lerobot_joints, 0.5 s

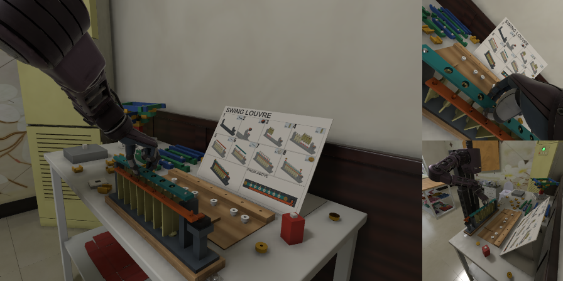R joints 54 73 -95 130 10 -59 86, 393 -239 923, 6 -2 -100, 100 -2 6, 17, tips 12 23 105, 19 52 106, 5 53 105, -8 36 47, -19 35 42. Torso joints 768. Base. Camera 107 -790 1143, 66 71 -23, 74 -68 2
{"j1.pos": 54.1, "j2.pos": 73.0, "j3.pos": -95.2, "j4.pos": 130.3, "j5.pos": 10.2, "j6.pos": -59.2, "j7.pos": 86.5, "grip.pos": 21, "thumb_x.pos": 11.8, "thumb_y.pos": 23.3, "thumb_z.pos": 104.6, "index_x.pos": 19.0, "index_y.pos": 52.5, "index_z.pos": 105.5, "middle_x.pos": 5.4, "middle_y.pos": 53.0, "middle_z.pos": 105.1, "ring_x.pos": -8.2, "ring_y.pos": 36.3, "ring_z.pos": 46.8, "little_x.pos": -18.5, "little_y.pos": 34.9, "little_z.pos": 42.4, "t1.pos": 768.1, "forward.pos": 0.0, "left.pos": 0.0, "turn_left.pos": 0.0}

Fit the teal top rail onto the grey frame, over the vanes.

{"j1.pos": 52.8, "j2.pos": 72.1, "j3.pos": -95.4, "j4.pos": 128.9, "j5.pos": 8.7, "j6.pos": -58.5, "j7.pos": 87.3, "grip.pos": 3, "thumb_x.pos": 14.4, "thumb_y.pos": 43.4, "thumb_z.pos": 98.4, "index_x.pos": 17.7, "index_y.pos": 41.7, "index_z.pos": 101.8, "middle_x.pos": 4.7, "middle_y.pos": 44.6, "middle_z.pos": 102.3, "ring_x.pos": -8.3, "ring_y.pos": 35.6, "ring_z.pos": 46.6, "little_x.pos": -18.3, "little_y.pos": 34.9, "little_z.pos": 42.4, "t1.pos": 768.1, "forward.pos": 0.1, "left.pos": 0.0, "turn_left.pos": 0.0}
